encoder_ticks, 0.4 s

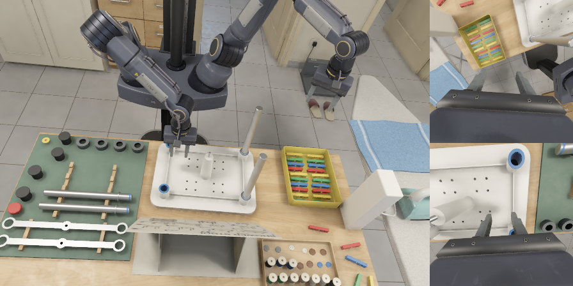R joints -18 56 23 99 -55 50 76, 424 48 122, 10 -1 -99, 1 -100 1, 43. L joints 11 7 -24 79 -13 83 -61, 358 501 381, 0 0 -100, -44 -90 0, 66. Torso joints 582. Base. Camera 1086 64 1061, -61 10 -79, 0 99 13
1840,2684,2309,3177,1417,2617,2918,43,2176,2128,1773,2949,1896,2990,1357,66,582,0,0,2048

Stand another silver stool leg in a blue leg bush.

2033,2683,2307,3068,1614,2698,2875,43,2176,2128,1773,2949,1896,2990,1356,66,581,0,0,2048
